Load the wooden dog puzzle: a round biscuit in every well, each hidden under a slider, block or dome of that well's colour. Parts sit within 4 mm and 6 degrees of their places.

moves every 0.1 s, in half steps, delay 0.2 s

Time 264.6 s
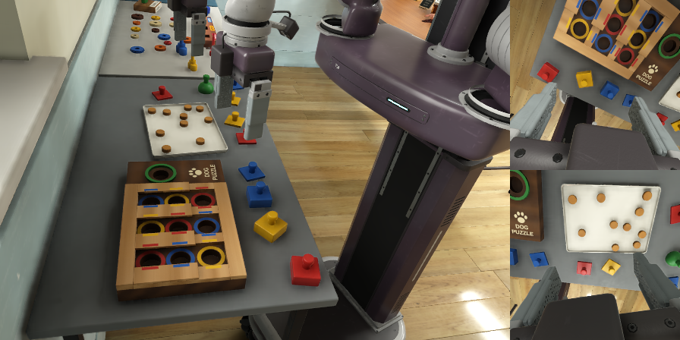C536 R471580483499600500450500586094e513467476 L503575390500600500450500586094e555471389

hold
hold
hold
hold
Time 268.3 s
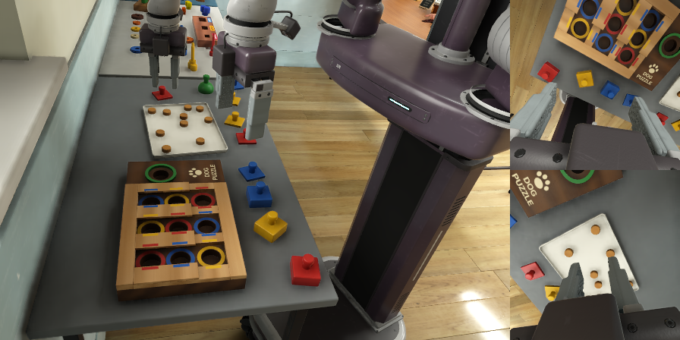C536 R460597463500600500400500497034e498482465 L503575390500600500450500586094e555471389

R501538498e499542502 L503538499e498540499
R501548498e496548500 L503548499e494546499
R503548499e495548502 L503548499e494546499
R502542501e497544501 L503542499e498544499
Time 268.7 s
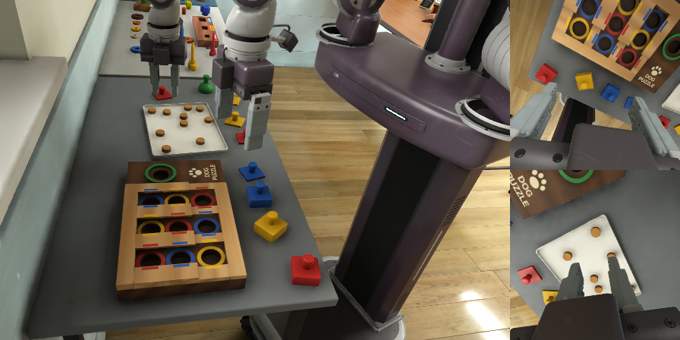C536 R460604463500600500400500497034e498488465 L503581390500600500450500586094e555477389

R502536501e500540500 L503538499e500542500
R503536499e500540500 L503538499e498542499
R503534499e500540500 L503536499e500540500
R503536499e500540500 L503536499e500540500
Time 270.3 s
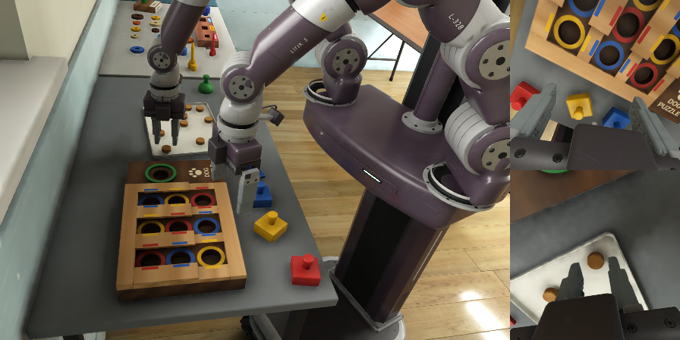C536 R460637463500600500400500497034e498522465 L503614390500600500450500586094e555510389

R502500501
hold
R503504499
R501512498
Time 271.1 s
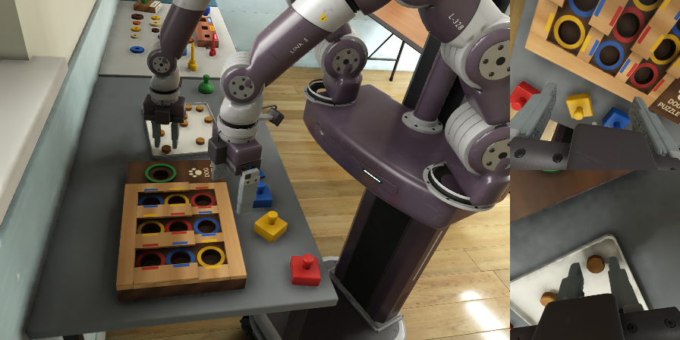C536 R459640463500600500400500497034e497524465 L503614390500600500450500586094e555510389

R502502501
hold
R503498499
R503498499500498500486
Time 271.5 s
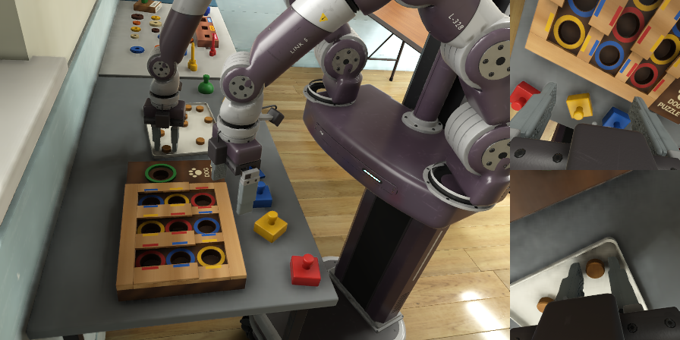C536 R459642463500600500400500497034e495526465 L503614390500600500450500586094e555510389

hold
hold
hold
hold
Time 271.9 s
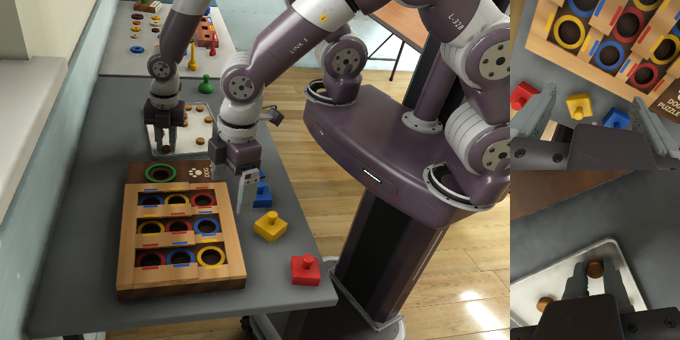C536 R459642463500600500400500497023e495526465 L503614390500600500450500586094e555510389

R503498499499500502496
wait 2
R501496498 L504498498
R501494498 L506500497
R503486499 L513500489
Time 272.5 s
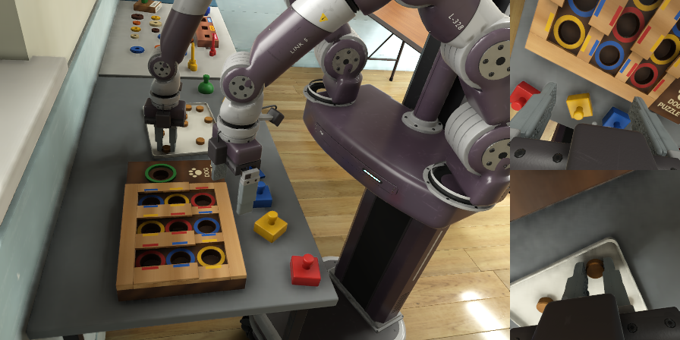C536 R460642463500600500400500496023e496525465 L503614390500600500450500586094e555510389

R505476496 L523500481
R507466479 L532500472
R513458457501498498500 L538502466
R519456430501496498500 L541502461
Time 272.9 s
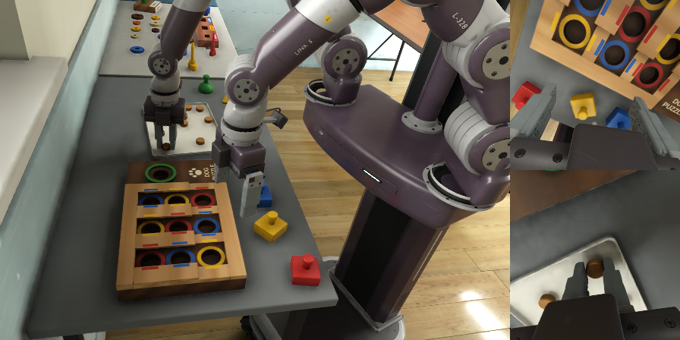C536 R460640463499600500400499497023e497523465 L506614387500600500450500586094e557509387

R524454410500496500500 L543502460
R527456400498494499500 L545502461
R529462397498494499500 L545502461
R529472397498496499500 L543502460
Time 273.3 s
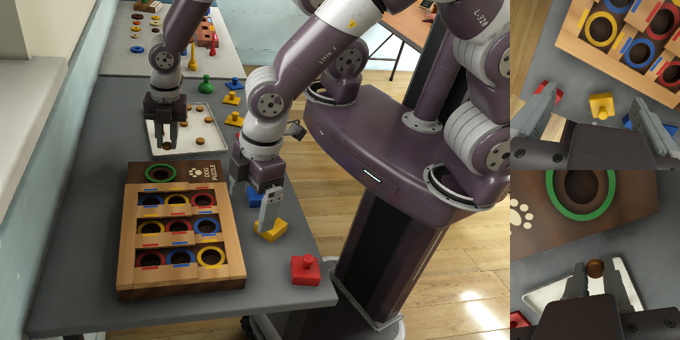C536 R463631449499600501400499495023e503517456 L514615379500600500450500586094e561507384

R527482396498494499500 L543502460
R529490397498494499500 L542502462
R527496396498494499500 L542502462
R527498396498494499500 L545502461
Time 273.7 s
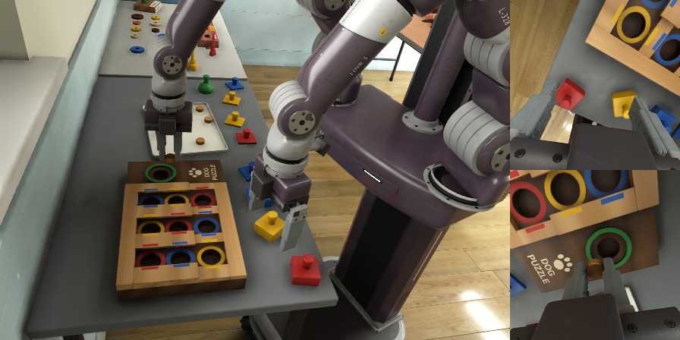C536 R469624426500600501400500490023e509514445 L523616371500600500450500586094e566504379

R529500397 L543502460
R529502397499496502500 L542502462
R527502396499494502500 L542502462
R527508396498494499500 L543502465
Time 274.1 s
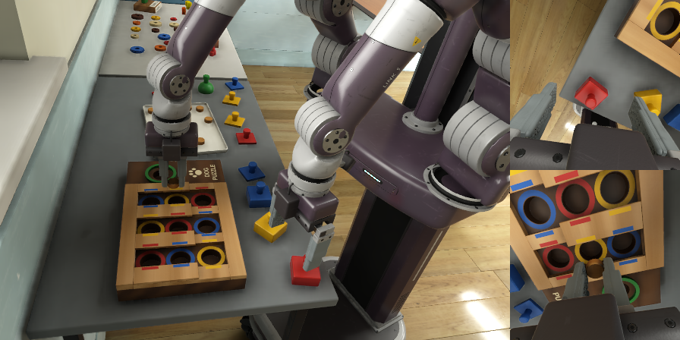C536 R474624404500600501401500487023e513517433 L533617362499600500450500586094e571503375

R528514398498494499500 L539502467
R525520408497494501500 L532502472
R522522421497496501500 L523500479
R514516446 L514498487
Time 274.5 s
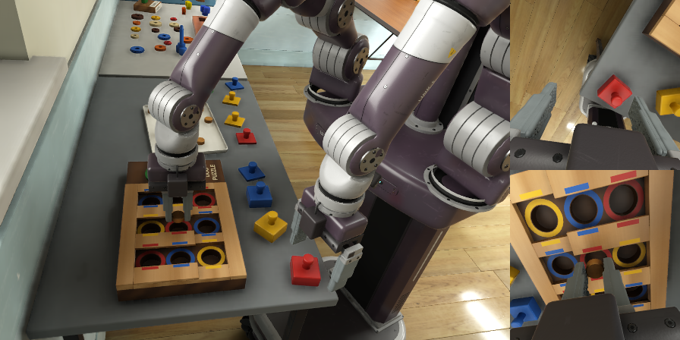C536 R480626381500600501402500483023e516525420 L542618354499600500450500586094e575502371

R507510472498498499500 L507498495
R503504490
hold
hold
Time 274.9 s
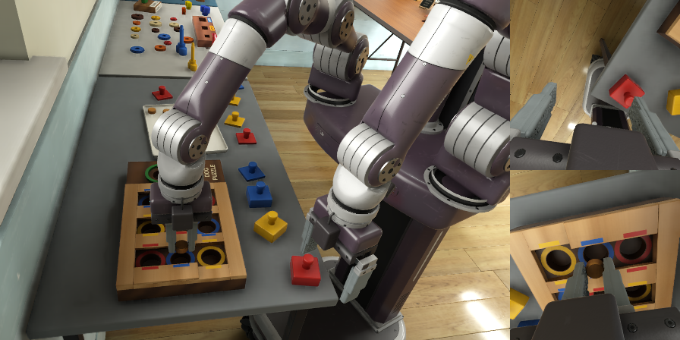C536 R483629369500600501402500480023e517532413 L545618350500600500450500586094e577501369

hold
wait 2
R498500503 L500498504
hold
hold
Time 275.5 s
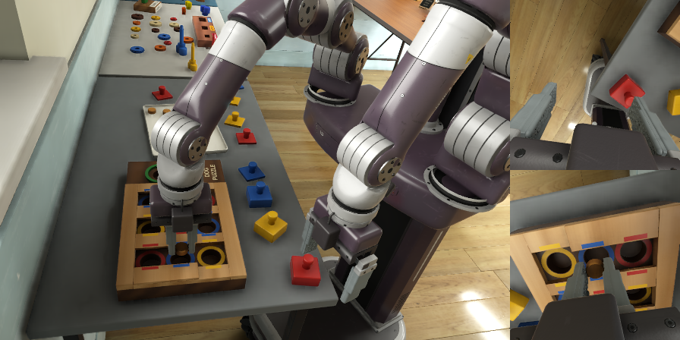C536 R483629368500600500402500480023e517532413 L545618350500600500450500586094e577501369

hold
R500508500499500502500
R499516497
R501524498
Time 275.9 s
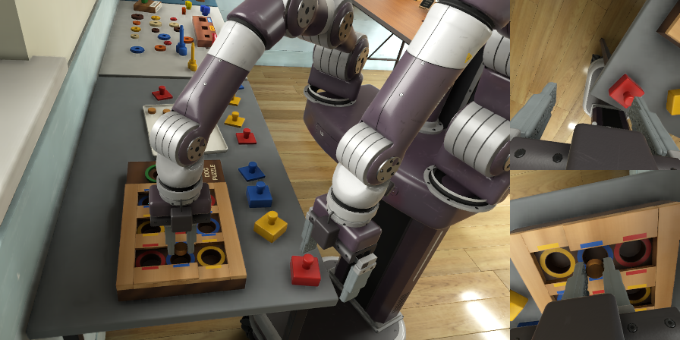C536 R483630368500600500402500480023e517532413 L545618351500600500450500586094e576501370

R501524498497500501500
R502516501
R501508503500500500510
R501502503500500500505
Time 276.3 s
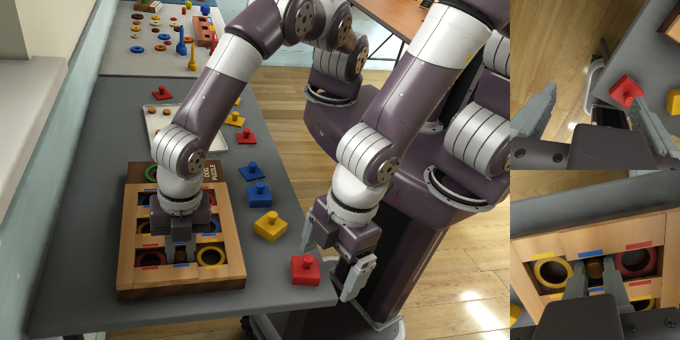C536 R483635368500600499402500480023e517536412 L545618351500600500450500586094e576501370

hold
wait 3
R502496501
R502492501
R501482503
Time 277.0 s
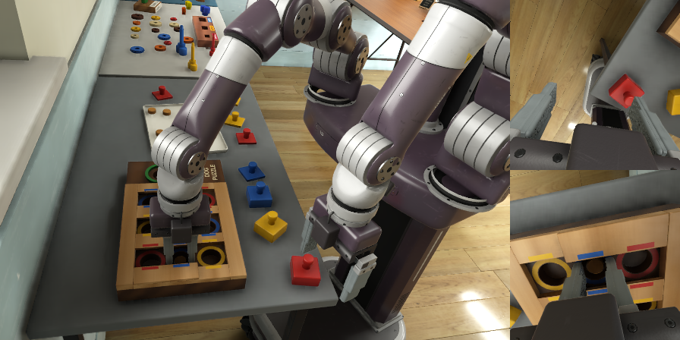C536 R483636368500600499402500480028e516536411 L545618351500600500450500586094e576501370

R499474506
R494468522500506500500
R490466542500512500500
R484474569500518500500
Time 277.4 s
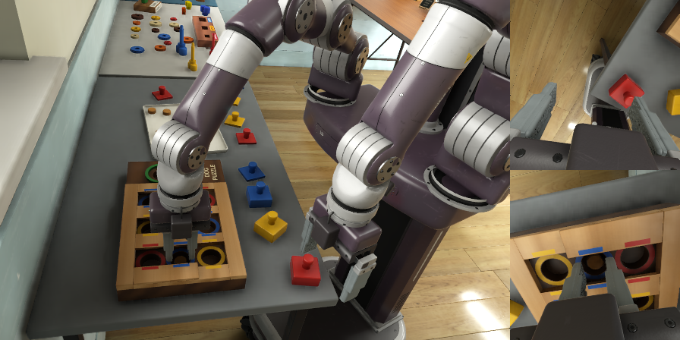C536 R482633368500600499402499480028e517534412 L545618351500600500450500586094e576501370

R477484588500522500506
R474492598501524498500
R472496602503526499500
R472498602502528501500
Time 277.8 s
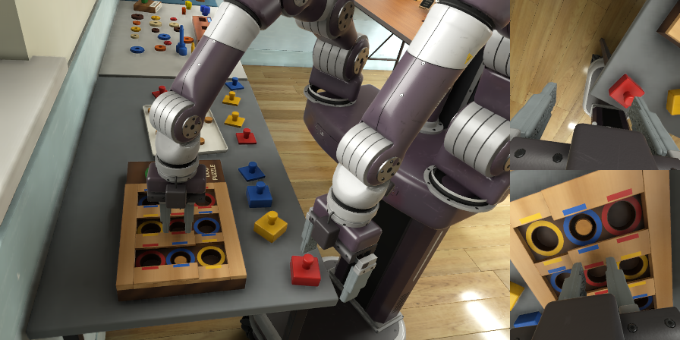C536 R479627382499600499400499493034e515525421 L545618351500600500450500586094e576501370

R474498603502526501500
R474500603503526499500
R472500602501526498500
R473498600500526500500
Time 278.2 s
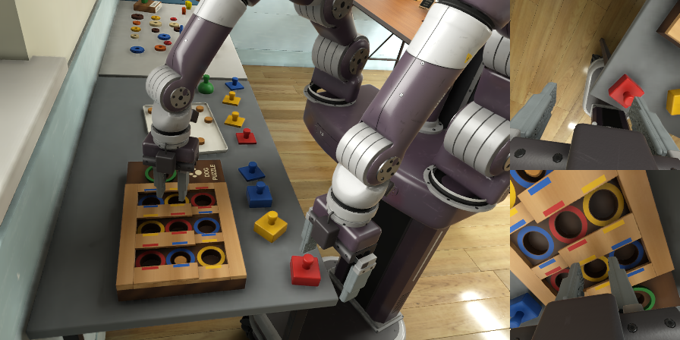C536 R473627403499600499401500512034e511519432 L545618351500600500450500586094e576501370

R473498600502528501500
R474500603503528499500
R472502602503526499500
R473508600502526501500
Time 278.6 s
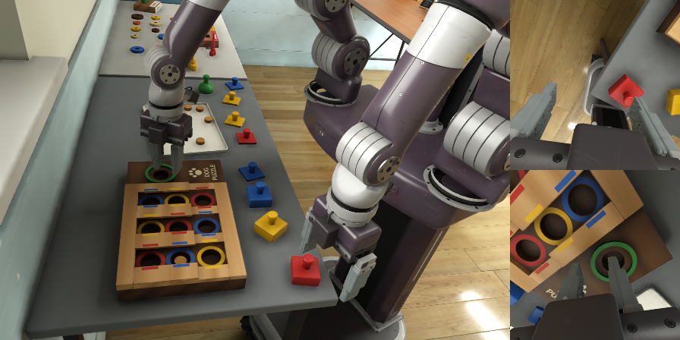C536 R467627425500600499405500532034e507517444 L545618351500600500450500586094e576501370

R473514600502526501500
R474522603502526501500
R474528603502528501500
R473532600502528501500
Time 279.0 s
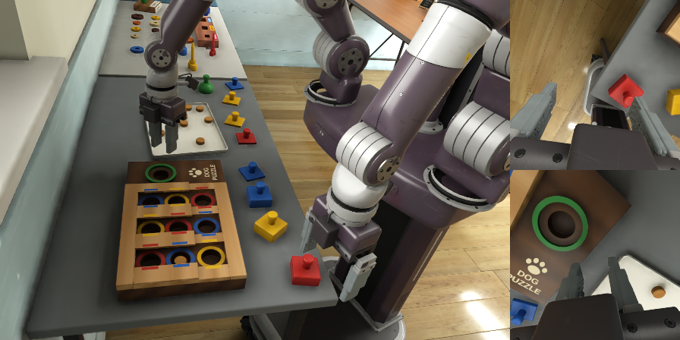C536 R461629447500600499414501550034e503517456 L545618351500600500450500586094e576501370

R474532598503526499500
R475526592503524499500
R478518579502520501500
R486510554502514501500
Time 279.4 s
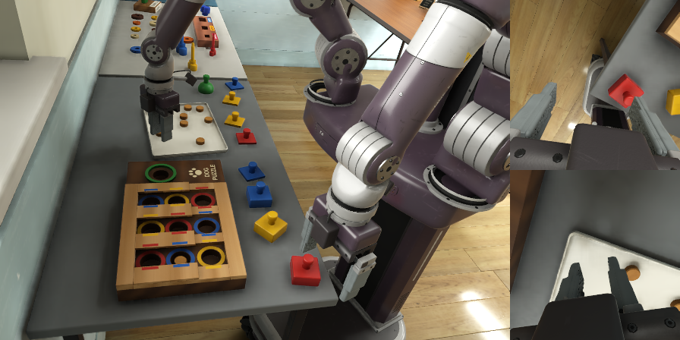C536 R455636469500600499425501567034e497523469 L545618351500600500450500586094e576501370

R493504528502508501500
R499502511
hold
hold
